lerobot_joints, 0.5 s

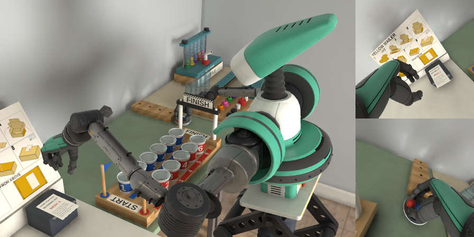R joints 30 63 -34 81 65 -29 22, 592 -423 25, 22 24 -95, 97 -18 18, 18, tips 15 29 124, 24 64 125, 6 62 125, -10 41 61, -22 40 55. L joints 91 92 -67 108 83 -68 19, 491 435 311, 5 0 -100, -100 -1 -5, 28, tips 15 -25 124, 24 -68 125, 6 -69 125, -10 -40 66, -21 -39 59. Torso joints 238. Base. Camera -241 1103 998, 42 -76 -49, -87 -50 2
{"right_j1.pos": 30.2, "right_j2.pos": 62.7, "right_j3.pos": -34.2, "right_j4.pos": 80.7, "right_j5.pos": 65.3, "right_j6.pos": -28.6, "right_j7.pos": 21.9, "right_grip.pos": 19, "right_thumb_x.pos": 15.2, "right_thumb_y.pos": 29.3, "right_thumb_z.pos": 124.1, "right_index_x.pos": 24.2, "right_index_y.pos": 63.7, "right_index_z.pos": 125.4, "right_middle_x.pos": 6.3, "right_middle_y.pos": 61.7, "right_middle_z.pos": 124.9, "right_ring_x.pos": -10.1, "right_ring_y.pos": 41.0, "right_ring_z.pos": 60.9, "right_little_x.pos": -21.5, "right_little_y.pos": 39.7, "right_little_z.pos": 55.2, "left_j1.pos": 91.5, "left_j2.pos": 91.6, "left_j3.pos": -66.6, "left_j4.pos": 108.3, "left_j5.pos": 83.1, "left_j6.pos": -68.3, "left_j7.pos": 18.8, "left_grip.pos": 29, "left_thumb_x.pos": 14.9, "left_thumb_y.pos": -25.2, "left_thumb_z.pos": 124.4, "left_index_x.pos": 23.7, "left_index_y.pos": -68.2, "left_index_z.pos": 125.2, "left_middle_x.pos": 6.0, "left_middle_y.pos": -68.5, "left_middle_z.pos": 125.4, "left_ring_x.pos": -9.8, "left_ring_y.pos": -40.2, "left_ring_z.pos": 65.9, "left_little_x.pos": -21.4, "left_little_y.pos": -39.2, "left_little_z.pos": 59.2, "t1.pos": 237.7, "forward.pos": 0.0, "left.pos": 0.0, "turn_left.pos": 0.0}

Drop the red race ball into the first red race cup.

{"right_j1.pos": 31.7, "right_j2.pos": 65.7, "right_j3.pos": -35.3, "right_j4.pos": 83.4, "right_j5.pos": 65.8, "right_j6.pos": -29.8, "right_j7.pos": 24.4, "right_grip.pos": 4, "right_thumb_x.pos": 15.9, "right_thumb_y.pos": 33.0, "right_thumb_z.pos": 123.4, "right_index_x.pos": 23.7, "right_index_y.pos": 60.9, "right_index_z.pos": 124.8, "right_middle_x.pos": 6.3, "right_middle_y.pos": 60.6, "right_middle_z.pos": 124.5, "right_ring_x.pos": -10.2, "right_ring_y.pos": 41.2, "right_ring_z.pos": 60.7, "right_little_x.pos": -20.6, "right_little_y.pos": 39.6, "right_little_z.pos": 55.9, "left_j1.pos": 91.4, "left_j2.pos": 91.6, "left_j3.pos": -66.6, "left_j4.pos": 108.3, "left_j5.pos": 83.0, "left_j6.pos": -68.2, "left_j7.pos": 18.9, "left_grip.pos": 29, "left_thumb_x.pos": 15.0, "left_thumb_y.pos": -25.1, "left_thumb_z.pos": 124.4, "left_index_x.pos": 23.7, "left_index_y.pos": -68.2, "left_index_z.pos": 125.2, "left_middle_x.pos": 5.9, "left_middle_y.pos": -68.6, "left_middle_z.pos": 125.4, "left_ring_x.pos": -9.8, "left_ring_y.pos": -40.5, "left_ring_z.pos": 65.2, "left_little_x.pos": -21.6, "left_little_y.pos": -39.7, "left_little_z.pos": 58.4, "t1.pos": 238.1, "forward.pos": 0.0, "left.pos": 0.0, "turn_left.pos": 0.0}
